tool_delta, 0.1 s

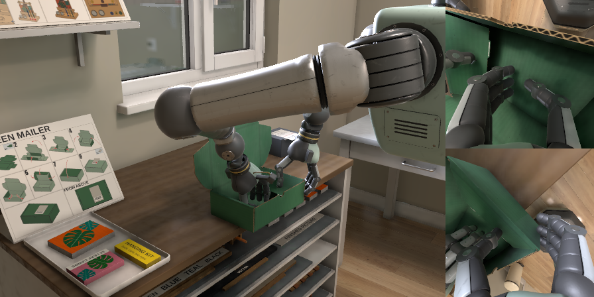R 207 548 1208, -23 97 2, 97 23 12, 60, tips 0 -41 145, 23 37 147, 0 37 147, -23 38 146. L 92 575 1152, 33 87 37, -45 49 -75, 17, tips 0 17 143, 23 -18 147, 0 -18 146, -23 -17 146. Base. Camera 1382, 0 34 94, 100 1 0

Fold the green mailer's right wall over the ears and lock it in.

R501507510496503486481t500510499i500499500m500499500r500498500 L500508509499501500524t500524505i500500500m500500500r500500500 B500500500
